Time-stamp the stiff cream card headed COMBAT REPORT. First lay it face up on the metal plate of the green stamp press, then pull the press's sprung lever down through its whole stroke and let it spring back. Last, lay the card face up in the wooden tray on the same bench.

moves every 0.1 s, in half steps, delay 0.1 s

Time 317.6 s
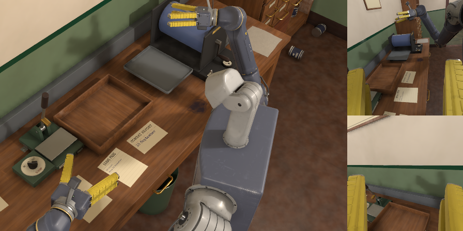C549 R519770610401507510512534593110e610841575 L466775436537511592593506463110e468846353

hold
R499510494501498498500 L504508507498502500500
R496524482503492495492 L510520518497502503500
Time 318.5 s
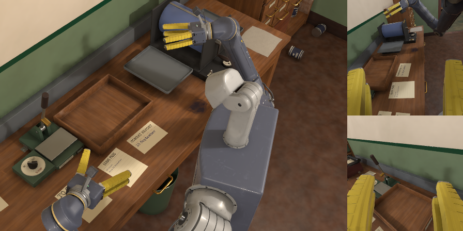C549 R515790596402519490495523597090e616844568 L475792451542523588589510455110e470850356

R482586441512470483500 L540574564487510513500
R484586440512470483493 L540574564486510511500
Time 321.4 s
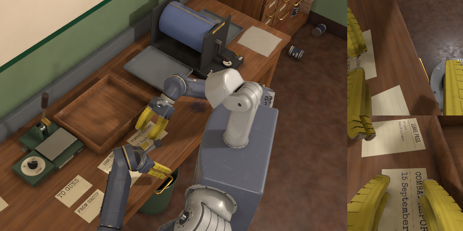C549 R501876550450568446431507572050e616841572 L512870512546572551564513424110e476858402

R504526499
R505516497
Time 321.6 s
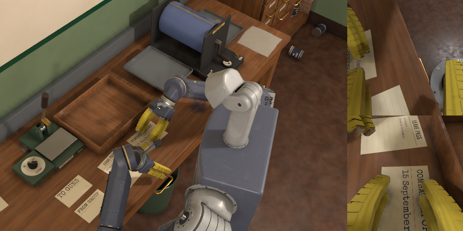C549 R502880550450568446431507572050e617842571 L512870512546572551564513424110e476858402

R520510487500496500500
R538510477498490499500
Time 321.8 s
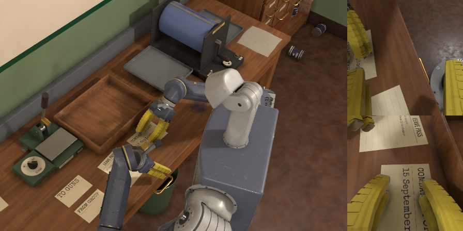C549 R502881550450568446431506572050e617842570 L512870512546572551564513424110e476858402

R557508464497486497500
R565508456497486497500 L500500500
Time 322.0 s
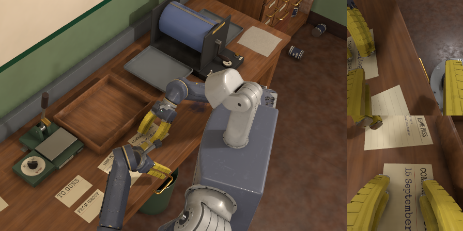C549 R505881548451568445429505570051e620841570 L512870512546572551564513424110e476858402

R569508453497484495500
R569508455497482495500
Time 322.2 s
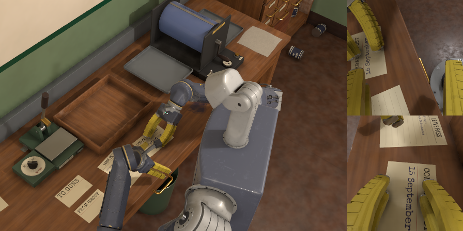C549 R512881543454568443425504566051e625838569 L512870512546572551563513424110e476858402

R567508455497482495500
R569508453497484495500
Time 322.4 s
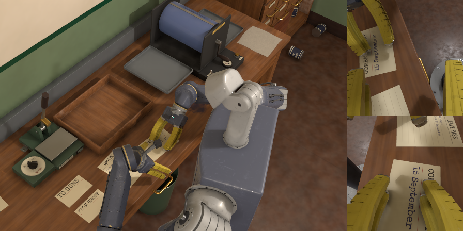C549 R518881539458568440421504561051e629834569 L512870512546572551564513424110e476858402

R569508453497484495500
R569508455494484493500
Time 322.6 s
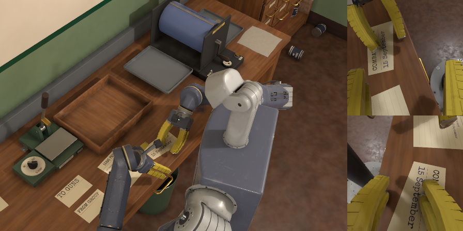C549 R525881535461568438418504556051e634831568 L512870512546572551564513424110e476858402

R561506461494484493500
R546508468497488495500
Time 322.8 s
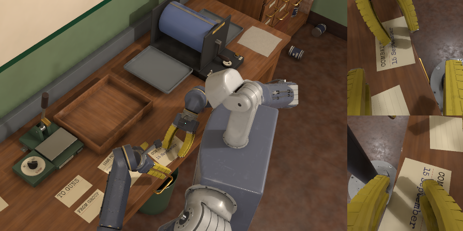C549 R532881530465568436414504552051e638828568 L512870512546572551563513424110e476858402

R528508479497492495500
hold
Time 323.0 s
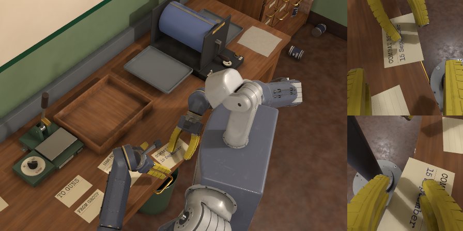C549 R536881528468568435412504548051e641825567 L512870512546572551564513424110e476858402

hold
hold
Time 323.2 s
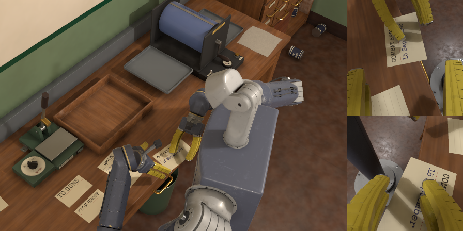C549 R538881527469569434412505546051e641824568 L512870512546572551564513424110e476858402

R501494498
R504482499 L502500501
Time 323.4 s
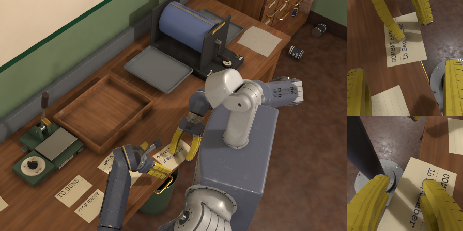C549 R538881527469568434411505546051e641824568 L512870512546572551564513424110e476858402

R516482500 L511506510502498501500
R535492500 L519512520505498503500
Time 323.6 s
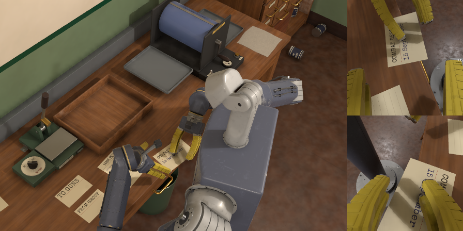C549 R538880527470568434412506546050e641823569 L512870512546572551564513424110e476858402

R557498499e550470470 L530516530505496505500e534518521
R569500496 L533520535506494507500
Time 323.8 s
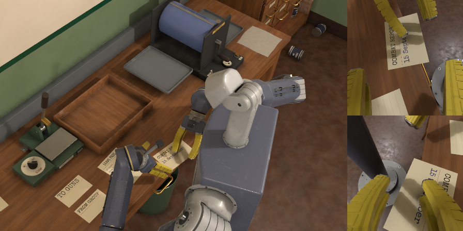C549 R541878527470568433412507546050e644821568 L514871514545572553564515425110e478859403

R561506496 L537522534506494507500e526512523
R543512498 L533520535506494507500e511502522
